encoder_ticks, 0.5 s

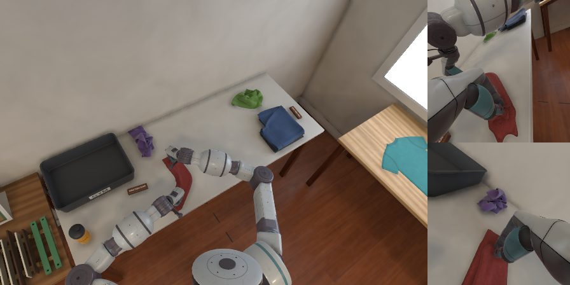R joints 110 40 -70 92 49 -73 48, 910 -161 30, 4 0 -100, 100 5 4, 0, tips 19 47 154, 26 62 154, 6 61 155. L joints 118 39 -84 120 66 -59 30, 654 -58 31, 3 -3 -100, -57 82 -4, 0, tips 20 -47 154, 28 -64 155, 6 -60 154. Torso joints 272. Base. Camera 142 183 1546, 41 -36 -84, -55 -83 8
3301,2505,1251,3100,2608,1222,2598,0,19,47,154,26,62,154,6,61,155,3391,2490,1089,3411,2797,1380,2387,0,20,-47,154,28,-64,155,6,-60,154,272,0,0,2048

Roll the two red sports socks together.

3299,2499,1251,3085,2606,1230,2591,36,22,27,154,29,88,155,6,83,154,3386,2501,1088,3422,2792,1381,2388,36,21,-27,153,29,-86,157,6,-82,154,272,0,0,2048
